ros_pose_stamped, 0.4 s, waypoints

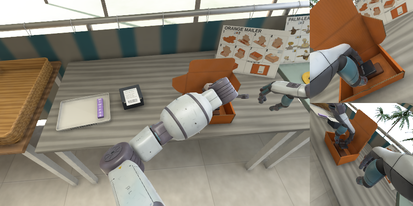R 638 -254 933, 12 7 -99, 83 53 14, 31, tips 22 32 153, 30 84 154, 6 83 154. L 707 -7 877, 0 1 -100, -100 4 0, 50, tips 21 -21 153, 30 -91 155, 6 -92 155. Base. Camera 167 278 1590, 63 -1 -78, -7 -100 -4
right_pose: {position: {x: 0.6377, y: -0.2543, z: 0.9325}, orientation: {x: 0.479, y: 0.875, z: 0.060, w: 0.034}}
right_gripper: {position: 0.0310}
right_thumb: {thumb_x: 0.0217, thumb_y: 0.0319, thumb_z: 0.1530}
right_index: {index_x: 0.0298, index_y: 0.0836, index_z: 0.1544}
right_middle: {middle_x: 0.0062, middle_y: 0.0831, middle_z: 0.1539}
left_pose: {position: {x: 0.7069, y: -0.0075, z: 0.8772}, orientation: {x: -0.694, y: 0.720, z: 0.002, w: 0.003}}
left_gripper: {position: 0.0502}
left_thumb: {thumb_x: 0.0212, thumb_y: -0.0207, thumb_z: 0.1532}
left_index: {index_x: 0.0300, index_y: -0.0911, index_z: 0.1546}
left_middle: {middle_x: 0.0058, middle_y: -0.0915, middle_z: 0.1546}
base: {forward: 0.0000, left: 0.0000, turn_left: 0.000}

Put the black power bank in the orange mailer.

right_pose: {position: {x: 0.6380, y: -0.2542, z: 0.9333}, orientation: {x: 0.479, y: 0.875, z: 0.060, w: 0.034}}
right_gripper: {position: 0.0313}
right_thumb: {thumb_x: 0.0217, thumb_y: 0.0318, thumb_z: 0.1531}
right_index: {index_x: 0.0297, index_y: 0.0838, index_z: 0.1544}
right_middle: {middle_x: 0.0062, middle_y: 0.0838, middle_z: 0.1534}
left_pose: {position: {x: 0.7127, y: -0.0072, z: 0.8365}, orientation: {x: -0.695, y: 0.719, z: 0.000, w: 0.004}}
left_gripper: {position: 0.0353}
left_thumb: {thumb_x: 0.0234, thumb_y: -0.0454, thumb_z: 0.1482}
left_index: {index_x: 0.0291, index_y: -0.0756, index_z: 0.1515}
left_middle: {middle_x: 0.0065, middle_y: -0.0831, middle_z: 0.1524}
base: {forward: 0.0005, left: -0.0002, turn_left: 0.000}
